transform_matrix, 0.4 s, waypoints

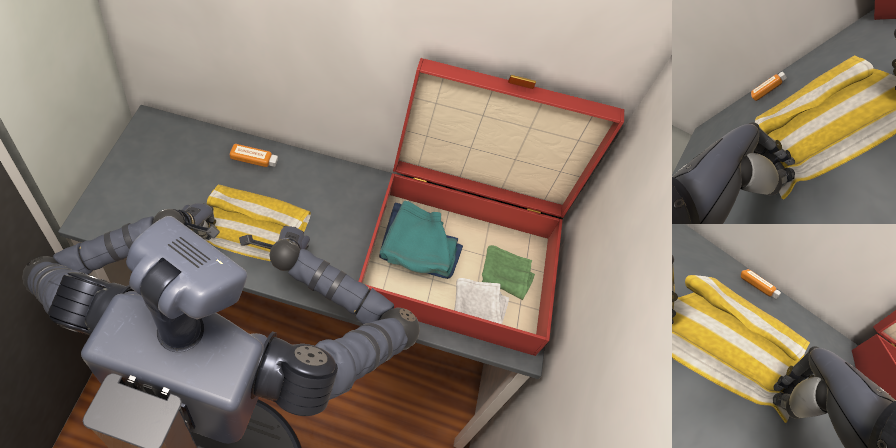R 493 -23 21, 3 12 -99, 100 6 4, 0, tips 15 37 125, 21 52 126, 4 51 125, -12 48 122, -28 49 109. L 480 186 20, 4 -12 -99, -100 -6 -4, 0, tips 15 -39 125, 23 -53 127, 2 -51 125, -13 -47 122, -28 -49 109. Base. Camera -316 -332 1484, 54 12 -83, 31 -95 7
right matrix: -0.066 0.997 0.029 0.493 0.990 0.062 0.125 -0.023 0.122 0.037 -0.992 0.021; gripper: 0.000; thumb: 0.015 0.037 0.125; index: 0.021 0.052 0.126; middle: 0.004 0.051 0.125; ring: -0.012 0.048 0.122; little: -0.028 0.049 0.109
left matrix: 0.052 -0.998 0.045 0.480 -0.991 -0.057 -0.121 0.186 0.124 -0.038 -0.992 0.020; gripper: 0.000; thumb: 0.015 -0.039 0.125; index: 0.023 -0.053 0.127; middle: 0.002 -0.051 0.125; ring: -0.013 -0.047 0.122; little: -0.028 -0.049 0.109
base: 0.000 0.000 0.000

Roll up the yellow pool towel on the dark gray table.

right matrix: -0.064 0.998 0.023 0.499 0.988 0.061 0.140 -0.023 0.138 0.032 -0.990 0.067; thumb: 0.020 0.073 0.108; index: 0.019 0.031 0.117; middle: 0.005 0.042 0.121
left matrix: 0.054 -0.998 0.038 0.486 -0.988 -0.058 -0.144 0.187 0.146 -0.030 -0.989 0.064; thumb: 0.020 -0.073 0.107; index: 0.019 -0.032 0.116; middle: 0.004 -0.042 0.121; ring: -0.012 -0.048 0.122; little: -0.027 -0.049 0.109
